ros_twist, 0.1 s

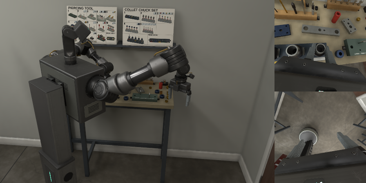R 453 -443 316, 0 0 -100, 0 -100 0, 110. L 591 279 92, 62 26 -74, 39 -92 0, 30. Base. Camera -645 -1126 1032, 65 60 -46, 68 -73 1

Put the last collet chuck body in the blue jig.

right_twist: {linear: {x: 0.000, y: 0.000, z: 0.000}, angular: {x: 0.00, y: 0.00, z: 0.00}}
right_gripper: {position: 0.110}
left_twist: {linear: {x: 0.000, y: -0.002, z: -0.007}, angular: {x: 0.00, y: 0.00, z: 0.00}}
left_gripper: {position: 0.044}
cmd_vel: {linear: {x: 0.000, y: 0.000}, angular: {z: 0.00}}
